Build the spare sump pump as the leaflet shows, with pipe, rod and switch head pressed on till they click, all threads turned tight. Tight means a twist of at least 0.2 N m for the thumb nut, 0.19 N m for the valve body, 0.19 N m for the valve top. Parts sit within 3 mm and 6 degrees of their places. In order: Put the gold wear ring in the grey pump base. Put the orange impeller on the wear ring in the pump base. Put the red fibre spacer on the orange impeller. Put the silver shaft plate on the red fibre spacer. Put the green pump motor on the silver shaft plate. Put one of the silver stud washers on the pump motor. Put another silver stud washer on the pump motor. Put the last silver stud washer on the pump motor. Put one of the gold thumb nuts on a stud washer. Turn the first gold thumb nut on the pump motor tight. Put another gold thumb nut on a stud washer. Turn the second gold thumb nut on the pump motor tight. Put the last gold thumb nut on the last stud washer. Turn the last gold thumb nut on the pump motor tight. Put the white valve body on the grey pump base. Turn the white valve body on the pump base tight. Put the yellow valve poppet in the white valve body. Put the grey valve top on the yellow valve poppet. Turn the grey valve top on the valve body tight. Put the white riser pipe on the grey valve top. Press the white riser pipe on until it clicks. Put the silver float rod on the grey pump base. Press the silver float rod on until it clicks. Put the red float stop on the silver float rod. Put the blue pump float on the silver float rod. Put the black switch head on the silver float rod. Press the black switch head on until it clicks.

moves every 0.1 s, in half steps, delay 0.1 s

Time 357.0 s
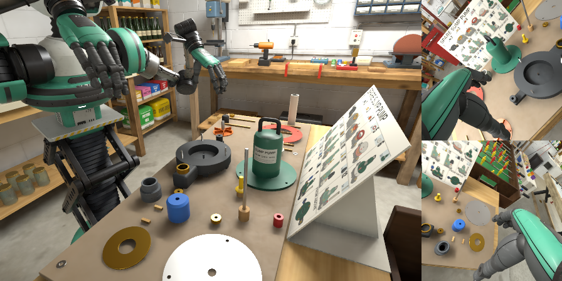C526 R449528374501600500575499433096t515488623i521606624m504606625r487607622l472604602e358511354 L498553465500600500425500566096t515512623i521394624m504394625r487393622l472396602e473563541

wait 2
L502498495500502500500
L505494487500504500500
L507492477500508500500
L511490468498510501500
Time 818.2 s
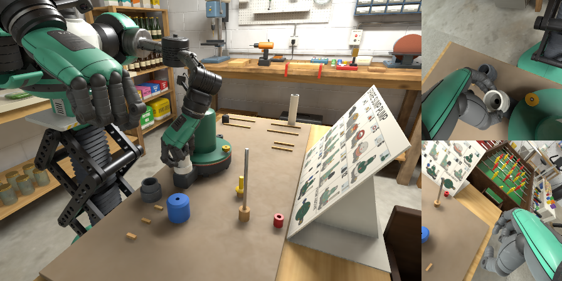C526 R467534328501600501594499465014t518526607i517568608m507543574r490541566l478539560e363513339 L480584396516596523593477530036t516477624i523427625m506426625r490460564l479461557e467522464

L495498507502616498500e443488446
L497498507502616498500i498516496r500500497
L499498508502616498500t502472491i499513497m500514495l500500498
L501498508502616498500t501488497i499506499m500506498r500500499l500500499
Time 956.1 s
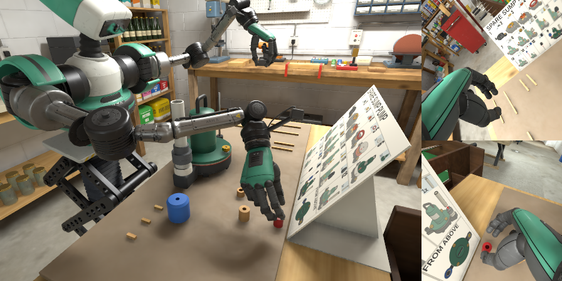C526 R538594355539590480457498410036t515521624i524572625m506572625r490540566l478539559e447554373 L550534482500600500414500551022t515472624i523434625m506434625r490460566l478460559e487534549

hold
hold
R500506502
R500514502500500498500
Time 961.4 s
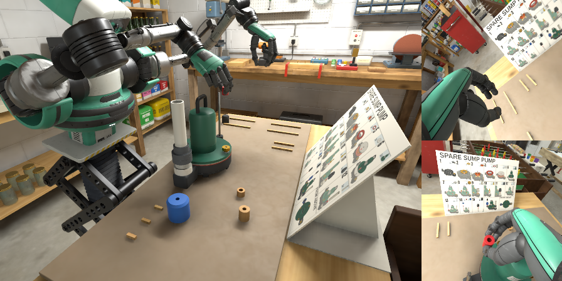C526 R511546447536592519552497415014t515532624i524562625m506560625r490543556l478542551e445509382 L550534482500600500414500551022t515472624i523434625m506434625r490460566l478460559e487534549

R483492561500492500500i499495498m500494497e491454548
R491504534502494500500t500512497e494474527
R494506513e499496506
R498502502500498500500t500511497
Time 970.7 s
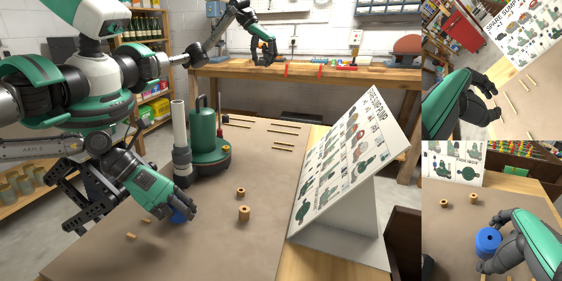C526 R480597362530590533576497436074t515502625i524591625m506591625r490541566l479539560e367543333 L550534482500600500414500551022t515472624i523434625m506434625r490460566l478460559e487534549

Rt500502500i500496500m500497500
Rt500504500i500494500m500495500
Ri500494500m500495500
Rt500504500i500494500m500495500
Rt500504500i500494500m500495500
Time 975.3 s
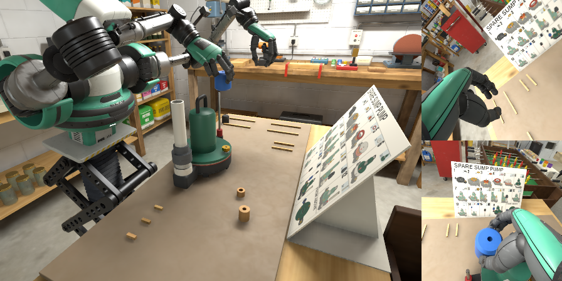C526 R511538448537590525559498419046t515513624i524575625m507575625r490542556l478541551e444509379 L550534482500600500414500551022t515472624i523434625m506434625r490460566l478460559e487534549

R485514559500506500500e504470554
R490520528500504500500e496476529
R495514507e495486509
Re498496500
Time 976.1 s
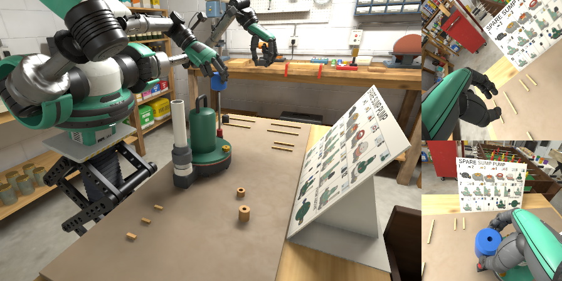C526 R509542456538589524556498417046t515513624i524575625m507575625r490542556l478541551e444503387 L550534482500600500414500551022t515472624i523434625m506434625r490460566l478460559e487534549

R501512496e494490501
R500512498e494490501
R500512498
R500510500
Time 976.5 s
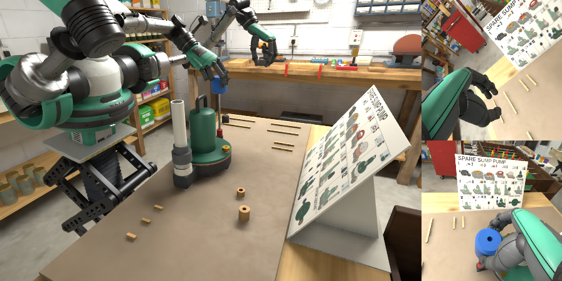C526 R509545456537590524556498417046t515513624i524575625m507575625r490542556l478541551e443502387 L550534482500600500414500551022t515472624i523434625m506434625r490460566l478460559e487534549

R500510500t503523496r500501500l500500499
R498510500
R498506500
R500502500
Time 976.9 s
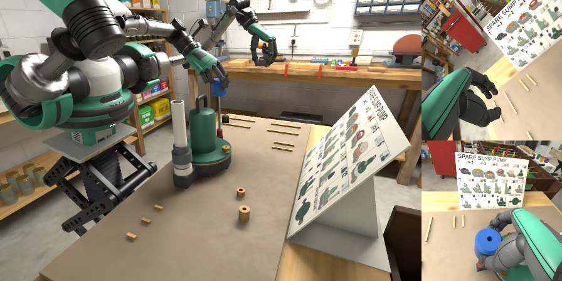C526 R509547456537590524556498417046t516513624i524575625m507574625r490543556l478541551e443503387 L550534482500600500414500551022t515472624i523434625m506434625r490460566l478460559e487534549

hold
hold
R498512500
R498528500
R500546500
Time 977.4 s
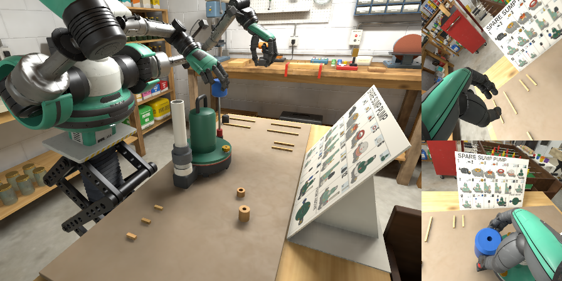C526 R509549456537590524556498417046t516513624i524575625m507574625r490543556l478541551e444504387 L550534482500600500414500551022t515472624i523434625m506434625r490460566l478460559e487534549

R500558500e516530496
R500564500e521546493
R498564500e523556492
R498566500t500523496e523566490 Le502502498
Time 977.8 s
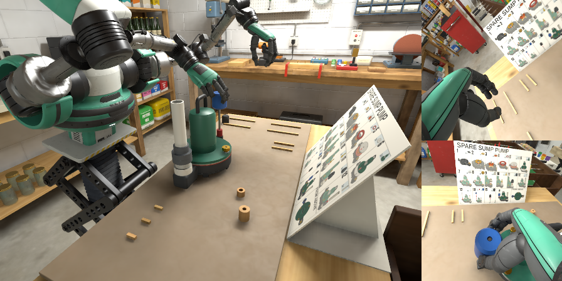C526 R509560456537590524556498417046t516513624i524575625m507574625r490543556l478541551e447510386 L550534482500600500414500551022t515472624i523434625m506434625r490460566l478460559e487534549

R500564498e521572491
R498558500e517570495
R498552500e511558494
R500536500e508544499
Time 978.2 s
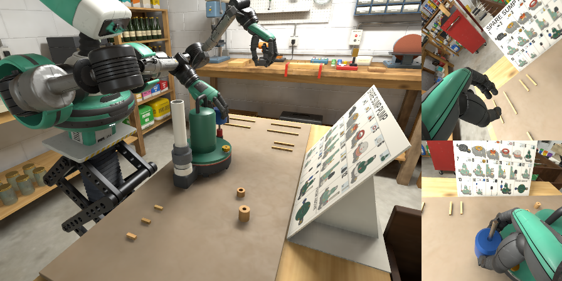C526 R509576456537590524556499417046t515513624i524575625m507574625r490543556l478541551e452527384 L550534482500600500414500551022t515472624i523434625m506434625r490460566l478460559e488535549

R498522500t501517498i499491499m499492498e504530497
R498510500t500506500i500497500m500497500e502516500
Rt500499500i500501500m500501500
Rt500499500i500501500
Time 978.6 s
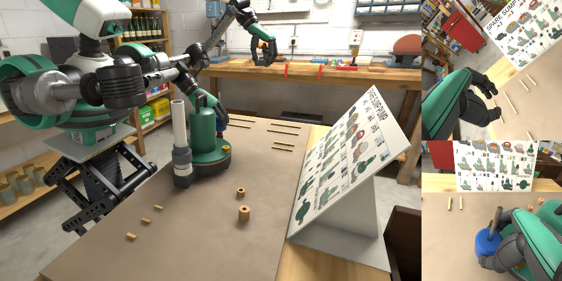C526 R509579456538590524556498417048t515512625i524575626m506575626r490543556l478541551e452531384 L550534482500600500414500551022t515472624i523434625m506434625r490460566l478460559e488534549

Rt500499500i500502500m500502500
Rt500498500i500502500m500502500
Rt500495500i500507500m500508500r500499501l500499501
Rt500495500i500508500m500509500r500498504
Rt500498500m500507500r500499504l500499504
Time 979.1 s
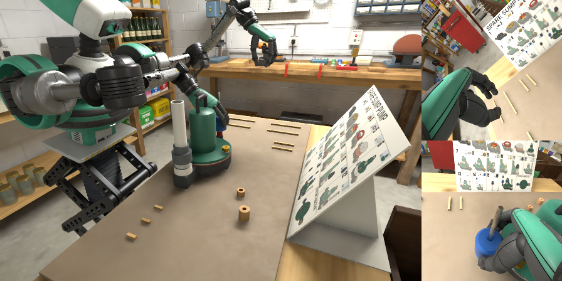C526 R509580456537590524556499417058t515508625i524581626m507581626r490542557l478541551e452531384 L550534482500600500414500551022t515472624i523434625m506434625r490460566l478460559e488534549

Rt500501500r500499507l501499504
Ri499501500l501499506
Rr500499505
Rr500500502l501500504
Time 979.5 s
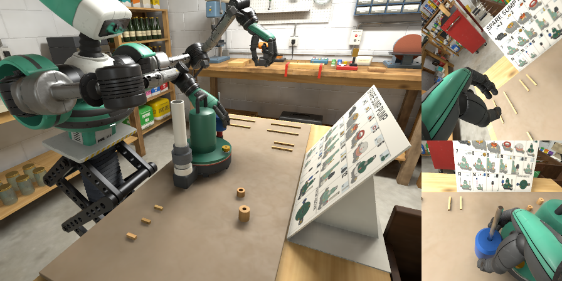C526 R509580456537590524556499417062t515508625i524585626m507586626r490541564l478539557e452531384 L550534482500600500414500551022t515472624i523434625m506434625r490460566l478460559e488534549

Rr500500502
Rr500500501
R498498500 L498498500t500503500i500497500m500497500
R493488497 L495494505t500509500i500491500m500491500
R489474494 L488494514500502500500t500514500i500486500m500486500
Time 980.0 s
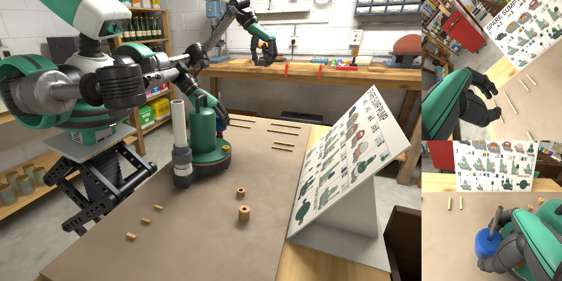C526 R508579456537590524556499417062t515508625i523585626m507586626r490540566l479539559e452531384 L550534482500600500414500551025t515473624i523433625m506433625r490460566l478460559e487534549

R484462490 L474516530500506500500
R482454491 L464544544500506500500
R485446494498498500500 L459562551498506500500
R489436494e491466491 L457568551498506500500
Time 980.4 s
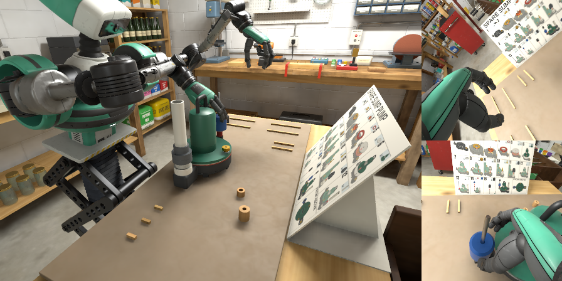C526 R505571454538590524556498417062t515508625i523585626m507586626r490540566l479539560e451527381 L544540489500600500416500554050t515486624i523420625m506420625r490460566l478460559e477537560

R490420489498494502500e480436489 L457572549500506500500
R487408482497490507500 L459572547500506500500
R481406467495488509500e459424470 L459572547500506502500
R478416451493486509500e445420458 L461576547500506502500
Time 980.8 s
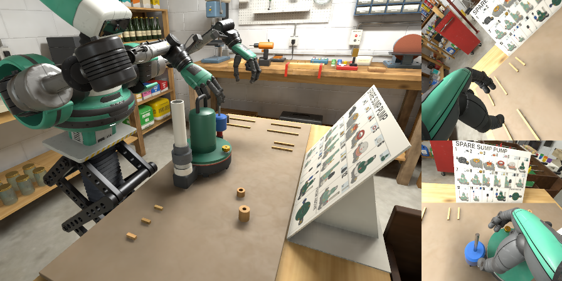C526 R502553451533591524561498421062t515508625i523585626m507586626r490540566l479539560e445513377 L535555499501600500419501558051t515486624i523420625m506420625r490460566l478460559e458535572

R477428433493484509500e437438445 L461576547500506500500e417492529
R475442419493484509500e439472431 L461574547500506500500
R478460408493484509500e442498426 L462576544500506500500
R481472402491486509500 L466578542500506500500
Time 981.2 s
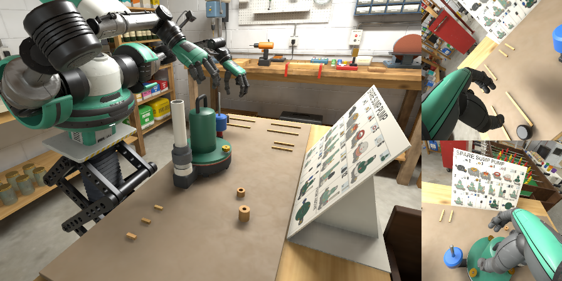C526 R498540438526594522569498427062t515508625i523585626m507586626r490540566l479539560e435505367 L527570508501600500421500561051t515486624i523420625m506420625r490460566l478460559e444533576

R483478401491488507500 L469576537500506502500
R483484401493488507500 L475572532500504502500
R484490399493488507500 L483554521500502500500
R486492397493488505500e433522448 L491534509500502500500
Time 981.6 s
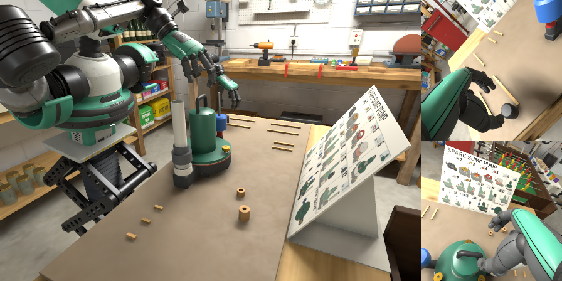C526 R494535413518597519577498436062t515508625i523585626m507586626r490540566l479539560e419511348 L520589517500600500424500564051t515486624i523420625m506420625r490460566l478460559e431531577

R486494397493490505500 L496516503
R484496399493490505500
R482498400495490505500 L500500500
R482498400495490505500
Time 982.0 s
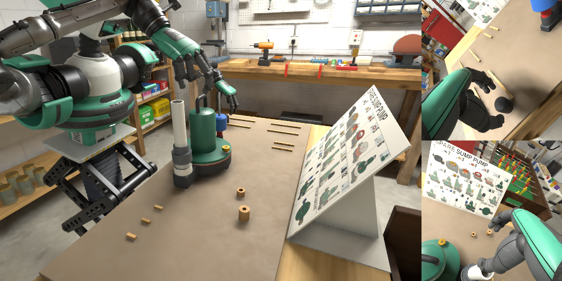C526 R491534390513598515582498442062t515508625i523585626m507586626r490540566l479539560e405517339 L519592518500600500424500565051t515486624i523420625m506420625r490460566l478460559e431531577

R482498400493490505500
R482500400493490505500
R480500400492490503500
R476500400492490503500
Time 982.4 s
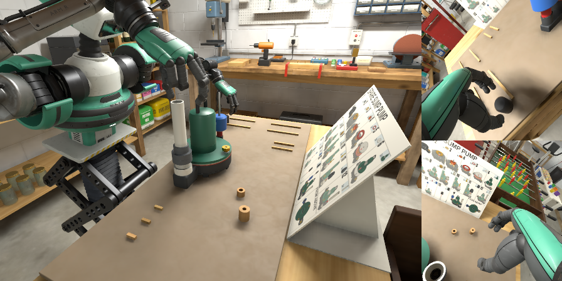C526 R487534368508599511586498449062t515508625i523585626m507586626r490540566l479539560e394523334 L520592517500600500424500565051t515486624i523420625m506420625r490460566l478460559e431531577

R474500401493490505500
R472500401495490505500
R471500403492490503500
R469500404492490503500e457512499
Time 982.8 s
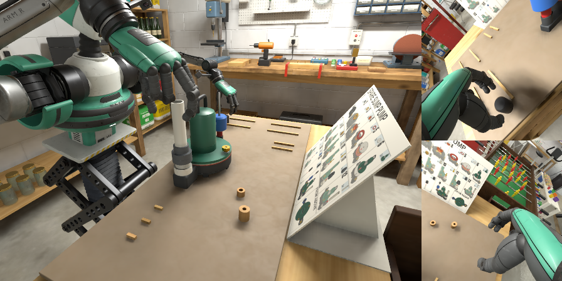C526 R482534346505600507590499456062t515508625i523585626m507586626r490540566l479539560e384527332 L520592517500600500424500565051t515486624i523420625m506420625r490460566l478460559e431531577

R466500410492490503500e464508500
R465498420492490503500e470506501
R473500441492490503500
R483498466494492503500
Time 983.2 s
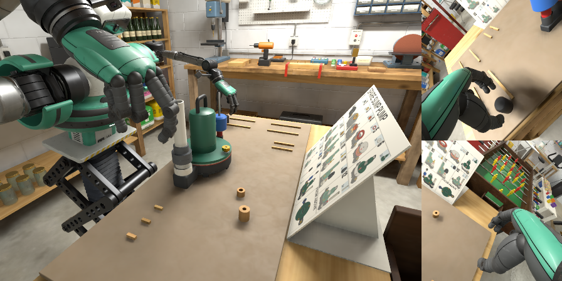C526 R475534327502600502593499463062t515508625i523585626m507586626r490540566l479539560e378529332 L519592517500600500424500565051t515486624i523420625m506420625r490460566l478460559e431531577

R492500485
hold
hold
hold
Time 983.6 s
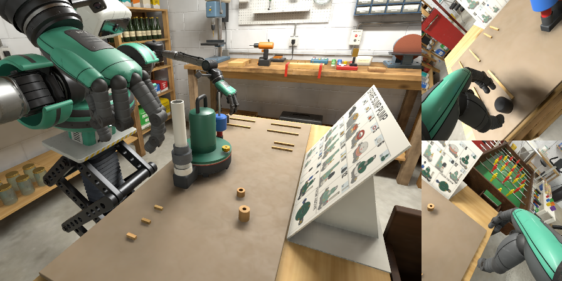C526 R474534324501600500594499465062t515508625i523585626m507586626r490540566l479539560e377529332 L520592517500600500424500565051t515486624i523420625m506420625r490460566l478460559e431531577

L500506500
L500516502
L500524502502500500500
L500528500
L498526500
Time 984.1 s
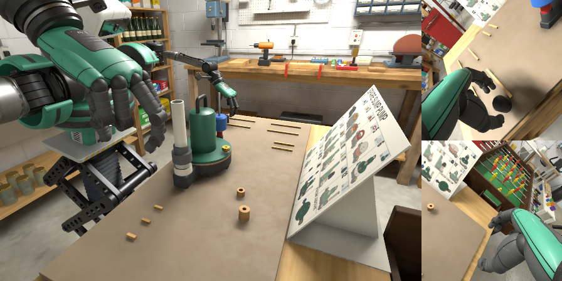C526 R474534324501600500594499465062t515508625i523585626m507586626r490540566l479539560e377529332 L520595518500600501424500565051t515486624i523420625m506420625r490460566l478460559e432531577

L500520500
L500510500
hold
hold
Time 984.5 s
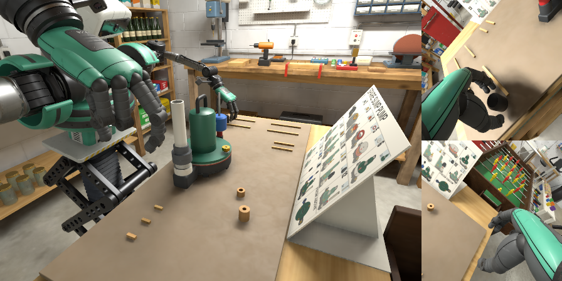C526 R474534324501600500594499465062t515508625i523585626m507586626r490540566l479539560e377529332 L520599518500600501424499565051t515486624i523420625m506420625r490460566l478460559e433530577

Lt500496500i500503500m500502500
Lt500494500i500505500m500505500
hold
Lt500496500i500505500m500505500
Lt500496500i500505500m500504500
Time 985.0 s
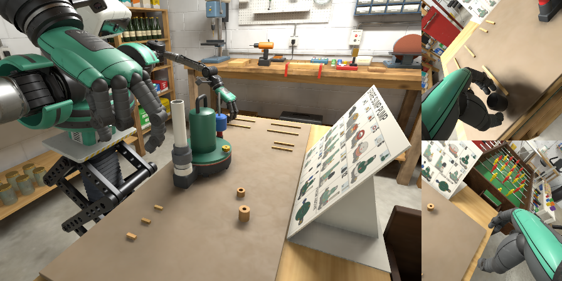C526 R474534324501600500594499465062t515508625i523585626m507586626r490540566l479539560e377529332 L520599518500600501424499565042t515481624i523424625m506424625r490460566l478460559e433530577

Lt500496500i500505500m500504500
Lt500496500i500505500m500504500
Lt500496500i500505500m500504500
Lt500496500i500505500m500504500
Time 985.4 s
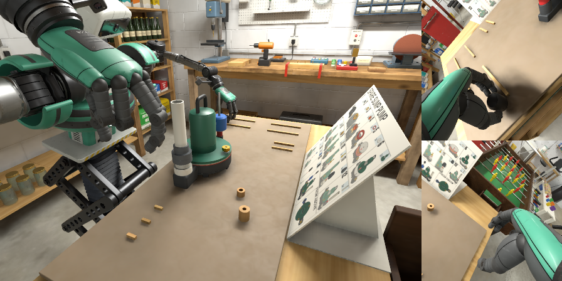C526 R474534324501600500594499465062t515508625i523585626m507586626r490540566l479539560e377529332 L520599518500600501424499565032t515477624i523430625m506429625r490460566l478460559e433530577

Lt500501500i501500500m500504500
Lm500504501
Lm500504501
Li499500500m500505500
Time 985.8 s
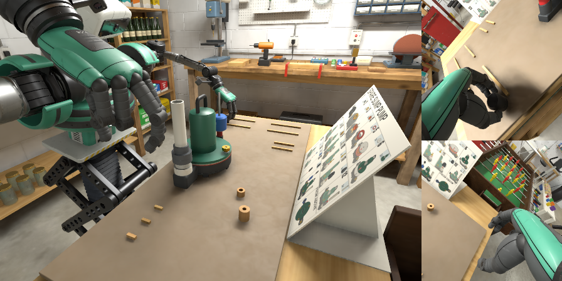C526 R474534324501600500594499465062t515508625i523585626m507586626r490540566l479539560e377529332 L520599518500600501424499565030t515478625i524431626m506434626r490460566l478460559e433530577

Lt501495499i499503500m500502499
Lt501488498i499505499m500503498r500500498l501500499
Lt501487498i499505499r500500497l501500497
Li499505499m500504498
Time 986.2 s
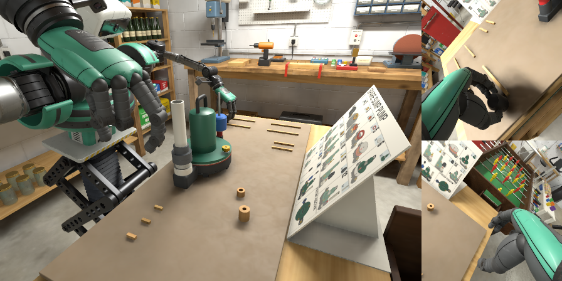C526 R474534324501600500594499465062t515508625i523585626m507586626r490540566l479539560e377529332 L520599518500600501424499565027t515476624i524432626m506435625r490460565l479460559e433530577

Lt501487497i499507498m500506497r500500497
Lt501486496i499508498m500507497r500500497l501500498
Ll501499498
Lr500500497l500499498
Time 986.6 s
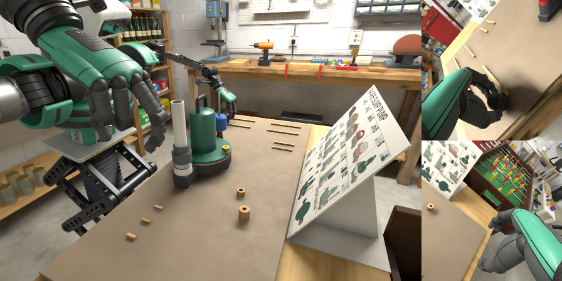C526 R474534324501600500594499465062t515508625i523585626m507586626r490540566l479539560e377529332 L520599518500600501424499565026t515475624i523433625m506435625r490460561l479460555e433530577

L500496500l500500498
L500486500t500486497r500499497l500500498
L500472498e490506502
L496452490500502500500e490508502
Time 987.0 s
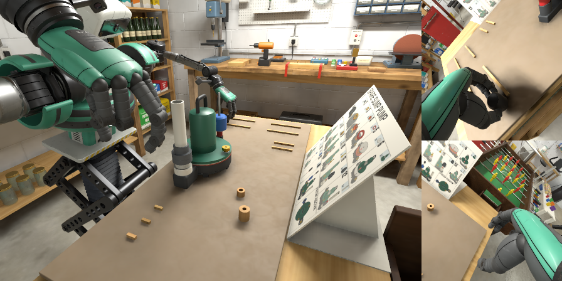C526 R474534324501600500594499465062t515508625i523585626m507586626r490540566l479539560e377529332 L520597518500600501424499565026t515475624i523433625m506435625r490460558l479460553e432531577

R500498500 L495436481500506500500r499499499l500499499
L490426461500508500500
L485424446500512500500
L484426436500514500500t502484496r500499499l500499499
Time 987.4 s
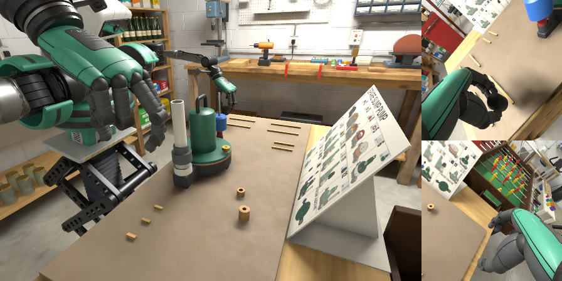C526 R474533324501600500594499465062t515508625i523585626m507586626r490540566l479539560e377529332 L518583511500600501427499568026t514475624i523433625m506435625r490459557l478459552e434532577

L485428429498514500500t502482495i499509497m500508497
L487430427498516500500t502480495i499510497m500509497r500499499
L487430427500516500500t502479494r500499499
L487432429500518500500
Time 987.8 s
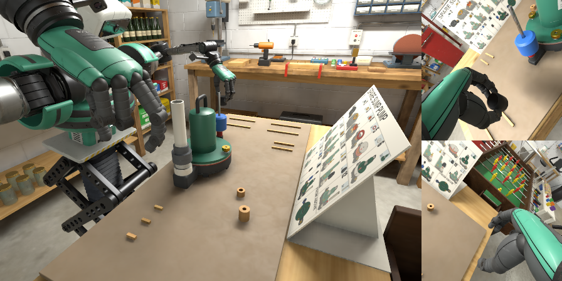C526 R474534324501600500594499465062t515508625i523585626m507586626r490540566l479539560e377529332 L515568496501600501436500576026t514475624i524433625m507435625r490458556l478458551e446533576

L487432427500518502500i499510497
L488434425500518502500
L490436423500520500500
L490440421498522500500
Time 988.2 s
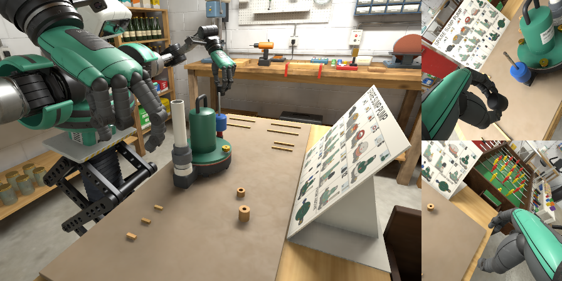C526 R474534324501600500594499465062t515508625i523585626m507586626r490540566l479539560e377529332 L513553480500600501447499585025t514475624i524433625m507435625r490457556l478458551e466536568

L489446419498522500500e589500434
L489458419500522500500
L488474425500520500500
L492496447500514500500t502483496i498509498m499508497
